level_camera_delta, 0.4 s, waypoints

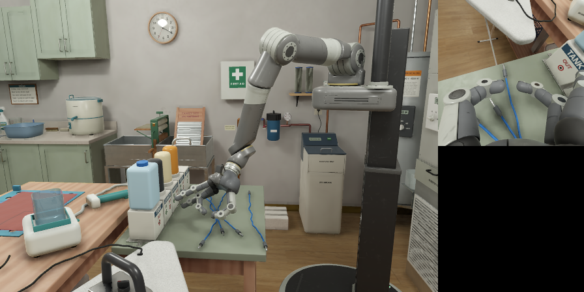R -46 465 1034, -46 67 -59, -84 -11 52, 20, tips 0 -23 158, 30 125 157, 0 21 160, -30 125 157. Camera 1276, 0 21 98, 100 2 0

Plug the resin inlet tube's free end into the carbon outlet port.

R486548469517475490498t500501500m500500500r500500500
